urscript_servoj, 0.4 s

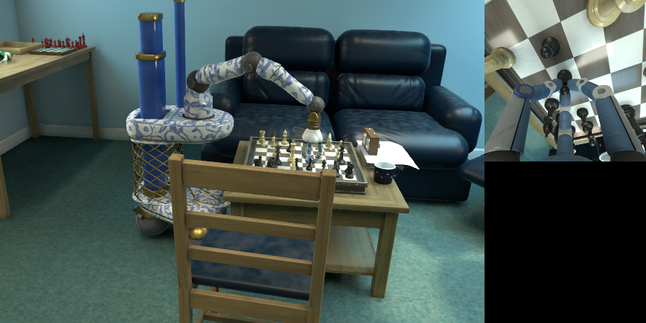R joints 33 62 21 66 -22 56 -48, 607 -224 99, -1 0 -100, 79 61 0, 10, tips 0 -14 146, 11 6 147, -11 6 147. Torso joints 288. Base. Camera 471 -2176 839, -8 93 -36, 99 10 3
servoj([0.5815, 1.0852, 0.3652, 1.1524, -0.3913, 0.9765, -0.8367])
rq_move(237)
set_thumb([0.000, -0.014, 0.146])
set_index([0.011, 0.006, 0.147])
set_middle([-0.011, 0.006, 0.147])
set_torso([0.288])
set_base([0.000, 0.000, 0.0000])

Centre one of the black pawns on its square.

servoj([0.5796, 1.0928, 0.3634, 1.1463, -0.3926, 0.9740, -0.8373])
rq_move(226)
set_thumb([0.000, -0.016, 0.146])
set_index([0.014, 0.009, 0.147])
set_middle([-0.014, 0.007, 0.147])
set_base([0.000, 0.000, -0.0004])
